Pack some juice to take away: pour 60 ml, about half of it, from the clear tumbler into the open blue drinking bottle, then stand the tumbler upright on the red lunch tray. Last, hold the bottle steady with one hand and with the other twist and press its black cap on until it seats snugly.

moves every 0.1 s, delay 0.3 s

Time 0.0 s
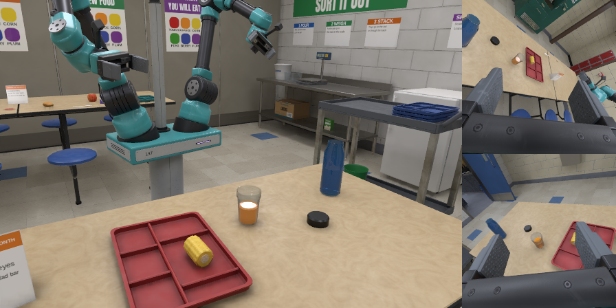C519 R438520478587517454452511413094 L537504601506522403426436481094

hold
R501501500
R502503499501500501500
R505508498503500502500
R509513496505500503500
R512519494507500504500
R516524493508500505500
R519528493509501506500
R521533493510501507500
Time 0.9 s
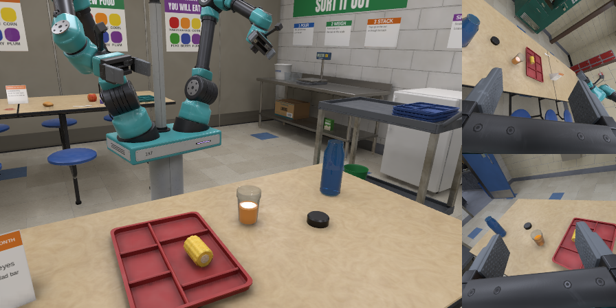C519 R441524477586522455451514414094 L537504601506522403426436481094

R524536492511501508500
R526539492511502510500
R529542493510504511500
R530542493509505511500
R532543494508505511500
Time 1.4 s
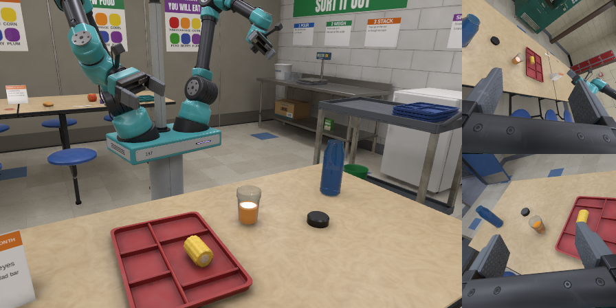C519 R452542473582541459448523418094 L537504601506522403426436481094

R533541495506505511500
R534541496505506511500
R535538496503507511500
R536536497501508510500
R536533499499507508500
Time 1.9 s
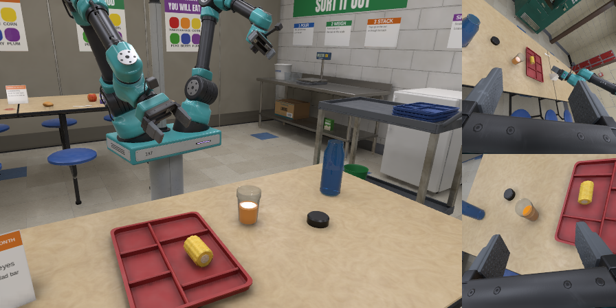C519 R469565469567562461436523427094 L537504601506522403426436481094

R536530500498507507500
R535525501496507505500
R534522502495506504500
R533519504494506503500
R532516505494505502500
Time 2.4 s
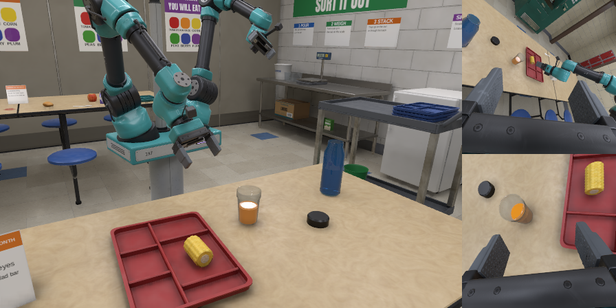C519 R489583469551572452424512436094 L537504601506522403426436481094

R528512505494504501500
R524511505495504500500
R520509505496503499500
R516506504496502499500
R511504503497501499500
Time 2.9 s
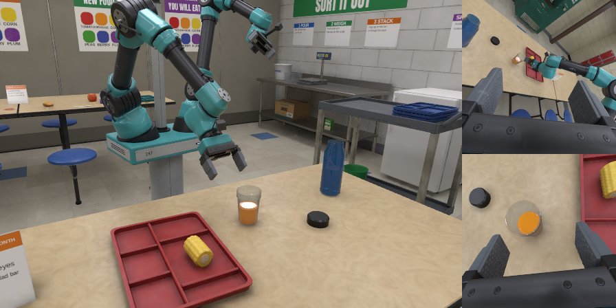C519 R505592471543568441418502443094 L537504601506522403426436481094

R508502502
R503501501499500500500
hold
hold
hold
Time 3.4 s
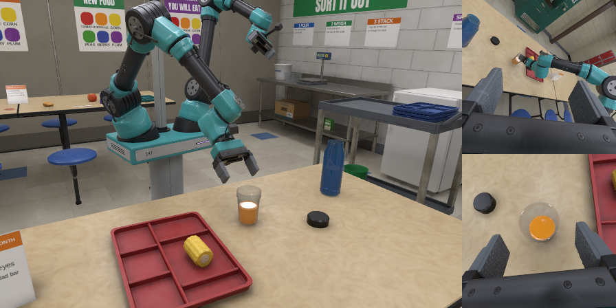C519 R512595472542564436416500445094 L537504601506522403426436481094

R502509496
R505519492
R507526488
R508525487
R508524488
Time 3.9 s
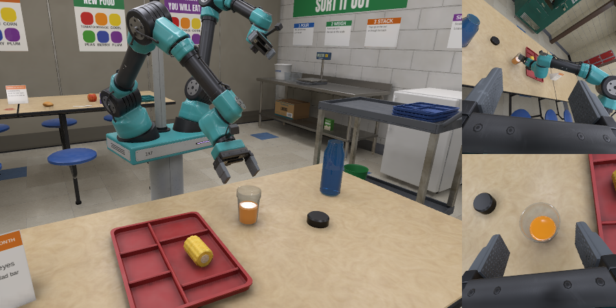C519 R513598471542564436416500445094 L537504601506522403426436481094

R507520490
R505516491
R504513493
R503508496
hold
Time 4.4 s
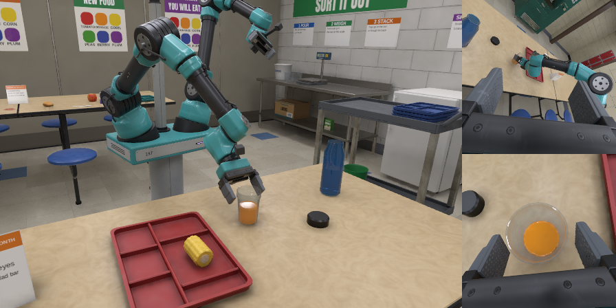C519 R516610465542564436416500445094 L537504601506522403426436481094

hold
R500499500500500500460
R500500500500500500460
R500500500500500500460
R500500500500500500460
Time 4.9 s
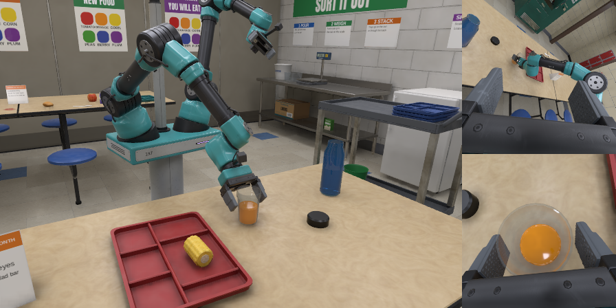C519 R517613464542564436416500445094 L537504601506522403426436481094

R500500500500500500460
R500500500500500500460
R500500500500500500490
R500500500500500500490
R500500500500500500490
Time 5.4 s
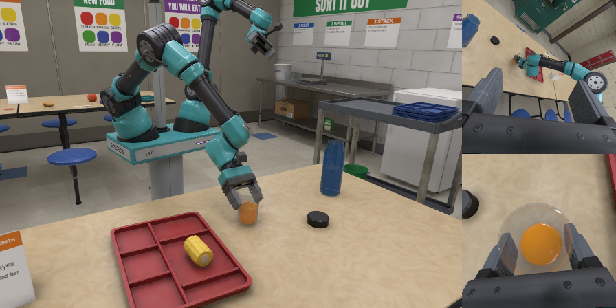C519 R517613464542564436416500445067 L537504601506522403426436481094

hold
hold
hold
hold
R500490500
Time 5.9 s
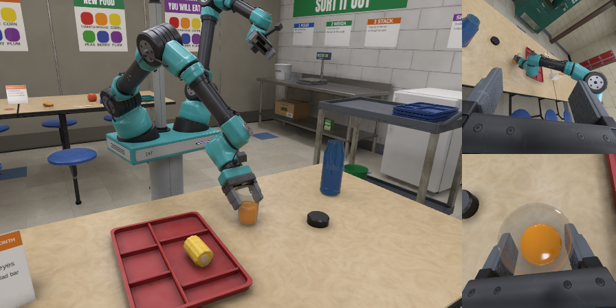C519 R517613464542564436416500445067 L537504601506522403426436481094

R501478500
R505469503500498501500
R510465507500496502500
R520464514500492505500
R529466520499488507500
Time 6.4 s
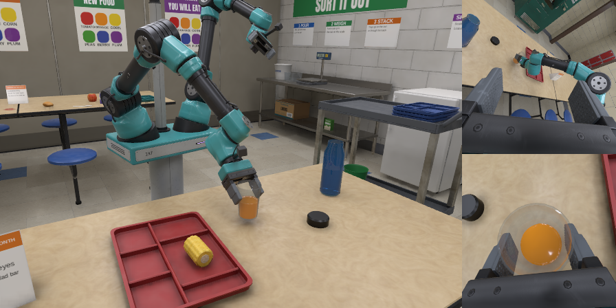C519 R518605464542564436417499444067 L537504601506522403426436481094

R536473525499485508500
R538479527499484509500
R540482528499483510500
R541482529499482510500
R540483528499483509500
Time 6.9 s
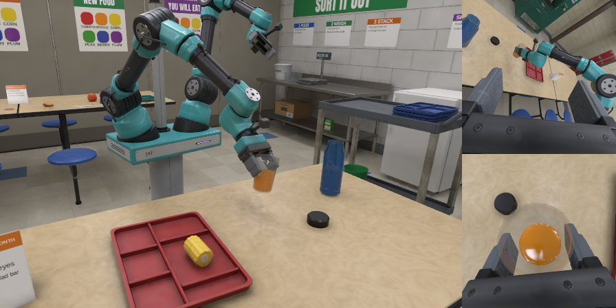C519 R534589475546569445432488428067 L537504601506522403426436481094

R540483528499483509500
R539483528499483509500
R539483528499483509500
R538484527499483509500
R536486525498483510500
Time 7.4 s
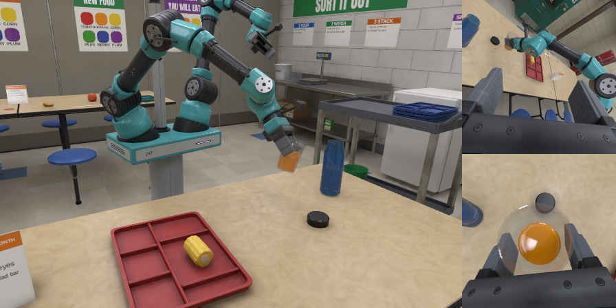C519 R555579490548577459461477411067 L537504601506522403426436481094

R532489520496484510500
R528493514495485510500
R522496508494486510500
R517498505494488509500
R513500502494490508500
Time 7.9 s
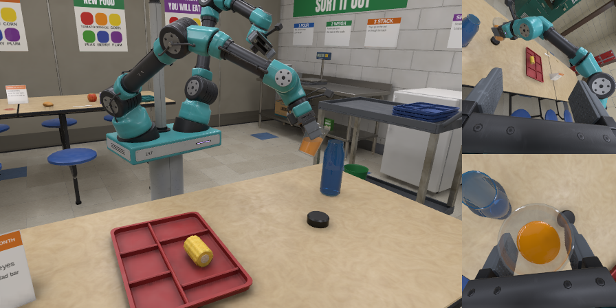C519 R574573502544584469494468406067 L537504601506522403426436481094

R511501501495492506500
R508500500496494504500
R505499500497496503500
R503499500
hold
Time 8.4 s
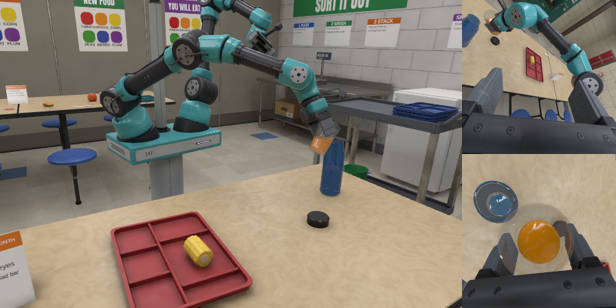C519 R581573503538587468516460410067 L537504601506522403426436481094

R500500500500500501500
hold
hold
hold
hold
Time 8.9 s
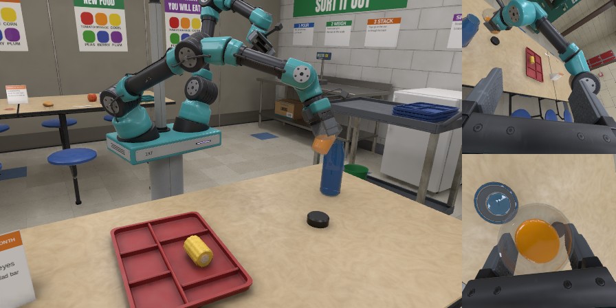C519 R582572503537587467518459411067 L537504601506522403426436481094

hold
hold
hold
hold
hold
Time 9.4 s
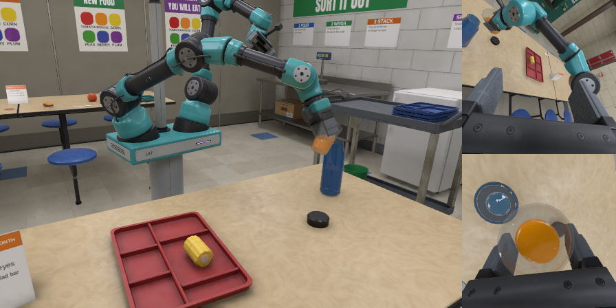C519 R582572503537587467518459411067 L537504601506522403426436481094

R502506500497497502500
R505510501495494505500
R508507503492492507500
R509499504491491508500
R508496504490494508500
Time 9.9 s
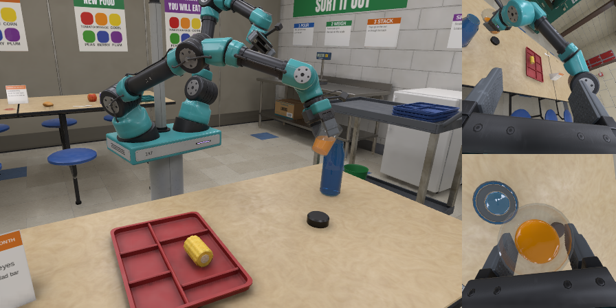C519 R583575504535587466523456413067 L537504601506522403426436481094

R505496504490497508500
R503497503491499507500
R501498502492500506500
R500499500493500505500
R499498498494500505500
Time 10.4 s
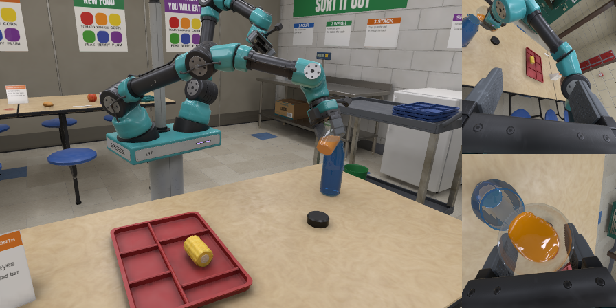C519 R586574505526585454538447424067 L537504601506522403426436481094

R498501498494500505500
R499501499494500504500
R500500500494500504500
R500498501494500505500
R500498501494500505500
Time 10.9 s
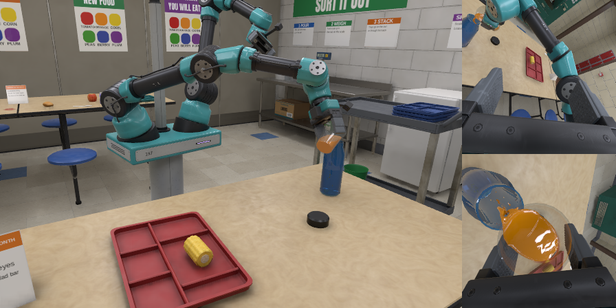C519 R585574505519581444543442431067 L537504601506522403426436481094

R501498501494501504500
R501498501494501504500
R501498502494500505500
hold
hold
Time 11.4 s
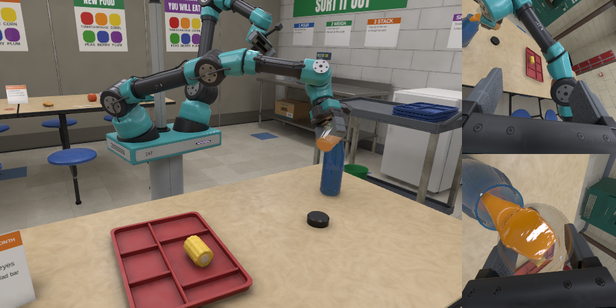C519 R586573505512575435548439437067 L537504601506522403426436481094

hold
hold
R499501499504500497500
R499502499508500494500
R499501498511500491500
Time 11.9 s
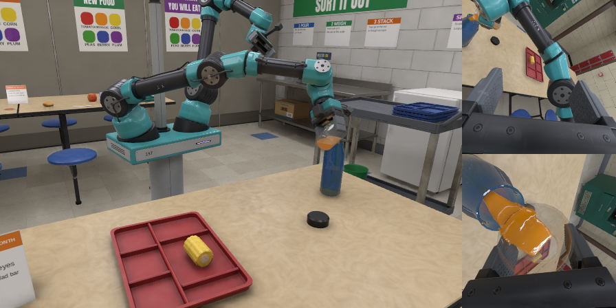C519 R586573505510574433550438439067 L537504601506522403426436481094

R500501500513500489500
R500501500514500489500
R500503500515500489500
R498503498514502489500
R494502496513504489500
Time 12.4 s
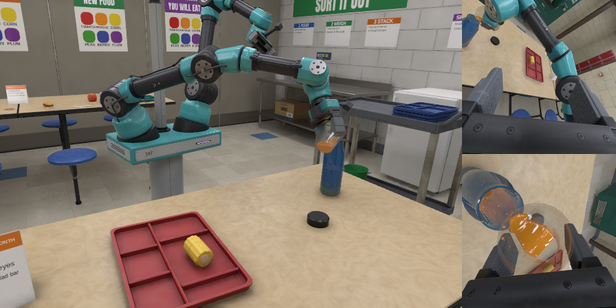C519 R586574505523583449540444427067 L537504601506522403426436481094

R492503496511506490500
R491504496509508492500
R492505498507508494500
R493503499506507494500
R496502500
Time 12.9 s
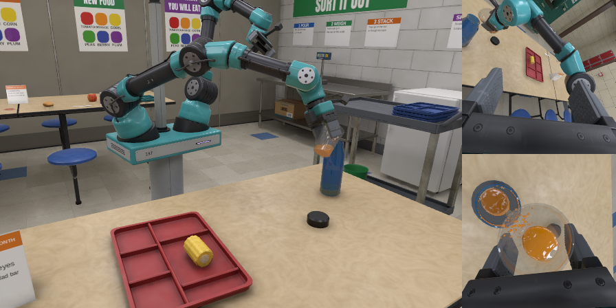C519 R583576504535587465523456413067 L537504601506522403426436481094

R499500500501501499500
hold
R500500500
hold
hold
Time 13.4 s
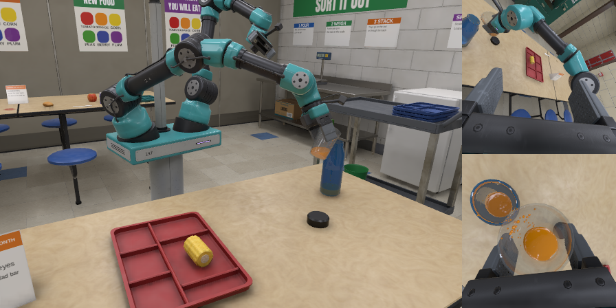C519 R581577503538587468515460410067 L537504601506522403426436481094

hold
hold
R491499496501503498500
R482499491501507495500
R474498486502510493500
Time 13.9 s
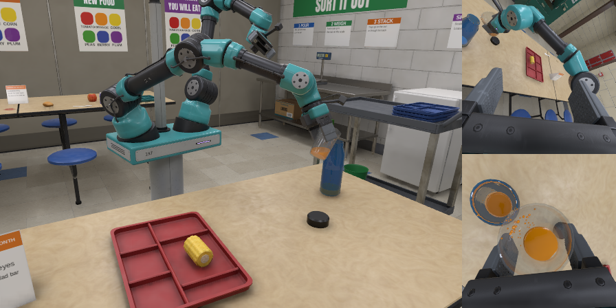C519 R581577503538587468515460410067 L537504601506522403426436481094

R470498485503512491500
R464499481503514490500
R459500480503515490500
R456502477503514490500
R453504476502514490500
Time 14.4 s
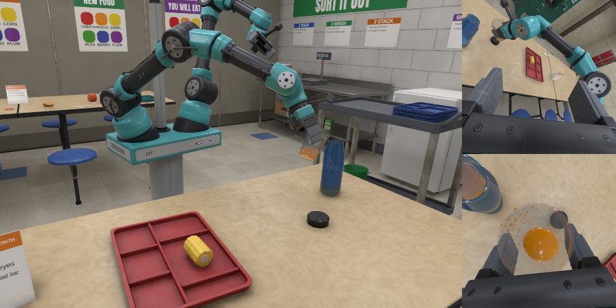C519 R567576496543582463491463407067 L537504601506522403426436481094

R453508476502514491500
R453509477503513491500
R452511476503512491500
R453511476502511492500
R453512477502512493500
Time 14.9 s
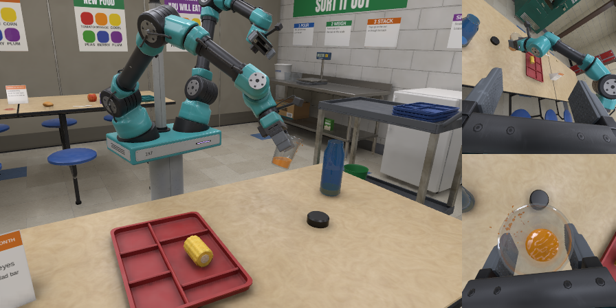C519 R542579484548576455462472412067 L537504601506522403426436481094

R453512477502512492500
R453512476502512492500
R452512476502512492500
R453512476502512492500
R453512476502511493500
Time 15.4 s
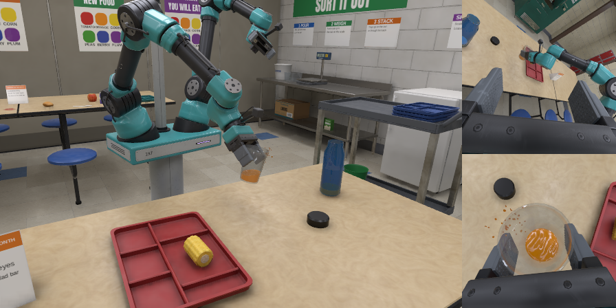C519 R516586471549570448441483421067 L537504601506522403426436481094

R454513476502510493500
R454514477501510494500
R455517478501509495500
R456519478500507496500
R461519480500504497500
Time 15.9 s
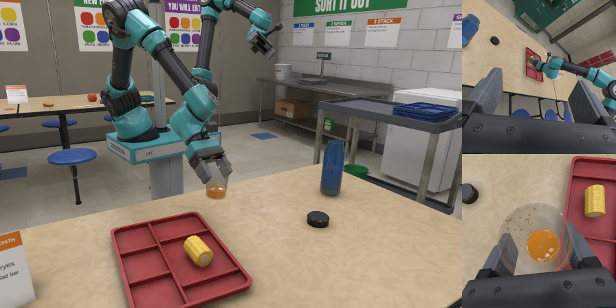C519 R490593458548566442425496434067 L537504601506522403426436481094

R467517484
R475514488
R483511492500501500500
R491506495
R497501498
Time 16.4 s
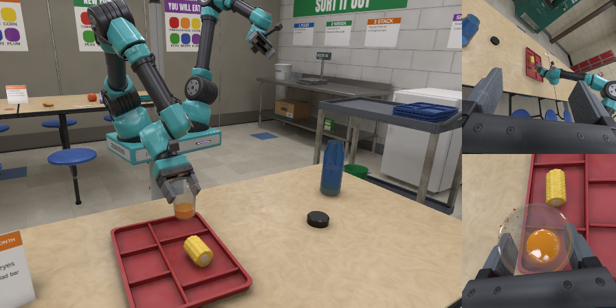C519 R471602449547564440421500439067 L537504601506522403426436481094

hold
hold
hold
hold
hold
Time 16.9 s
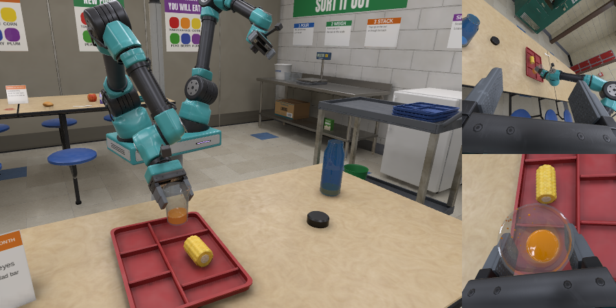C519 R468603448547564439421500439067 L537504601506522403426436481094

hold
hold
R500509500
R500518500
R500519500
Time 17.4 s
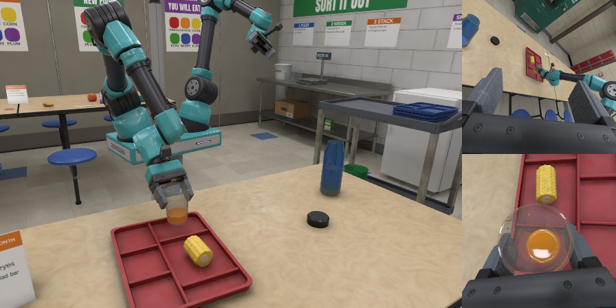C519 R468603448547564439421500439067 L537504601506522403426436481094

R500513500
R500508500
R500505500
R500503500
R500502500
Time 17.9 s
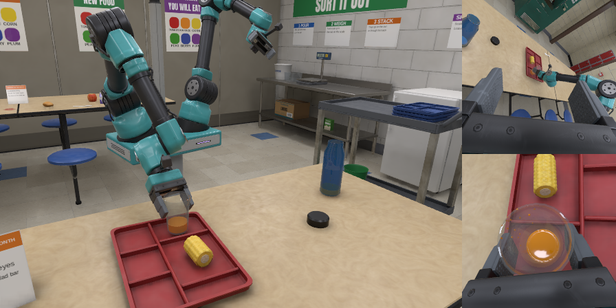C519 R468611448547564439421500439067 L537504601506522403426436481094

hold
R500502500
hold
hold
R500500500
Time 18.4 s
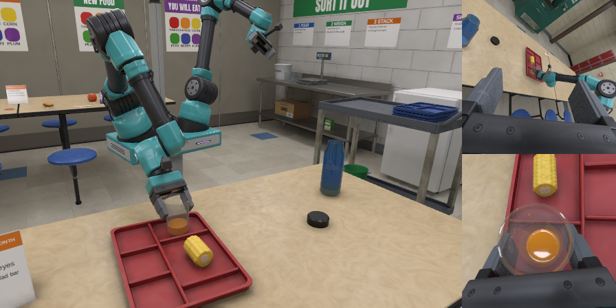C519 R468612448547564439421500439067 L537504601506522403426436481094

hold
hold
hold
hold
hold
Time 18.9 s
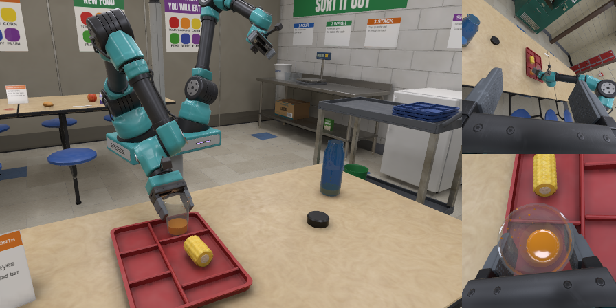C519 R468612448547564439421500439067 L537504601506522403426436481094

hold
hold
R500500500500500500527 L507509494499501498500
R499498501 L515520487499503496500
R495488506 L523529480498505495500
